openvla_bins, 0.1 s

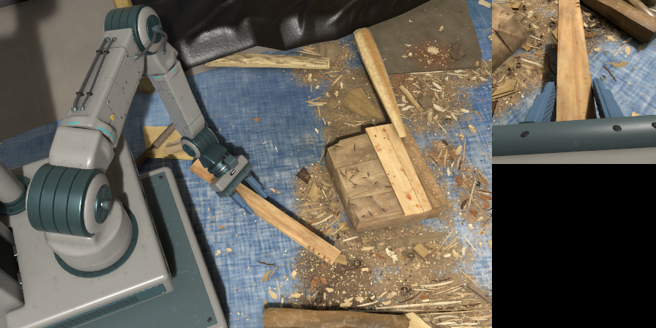R 26 99 1383, 66 71 25, -61 70 -38, 48. Camera 1374, -3 -50 -86

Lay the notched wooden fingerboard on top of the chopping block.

130 127 128 128 128 128 87
